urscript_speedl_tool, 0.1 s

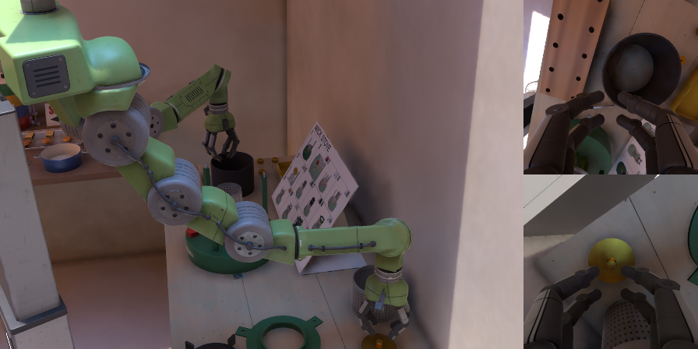R 256 983 1047, 0 100 0, -94 0 35, 28, tips 18 -22 147, 18 22 147, -18 22 147, -18 -22 147. L -149 872 1729, 0 100 0, 85 0 52, 18, tips 18 17 146, 18 -17 146, -18 -16 146, -18 16 146. Base. Camera 1034, -1 48 88, 100 2 0

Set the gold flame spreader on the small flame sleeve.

speedl(in_tool([0.010, 0.005, 0.032, 0.00, 0.00, 0.00]), a=5) # right
rq_move(199) # right
set_thumb([0.000, 0.000, 0.000]) # right
set_index([0.000, 0.000, 0.000]) # right
set_middle([0.000, 0.000, 0.000]) # right
set_ring([0.000, 0.000, 0.000]) # right
speedl(in_tool([0.000, 0.000, 0.000, 0.00, 0.00, 0.00]), a=5) # left
rq_move(219) # left
set_thumb([0.000, 0.000, 0.000]) # left
set_index([0.000, 0.000, 0.000]) # left
set_middle([0.000, 0.000, 0.000]) # left
set_ring([0.000, 0.000, 0.000]) # left
set_base([0.000, 0.000, 0.00])
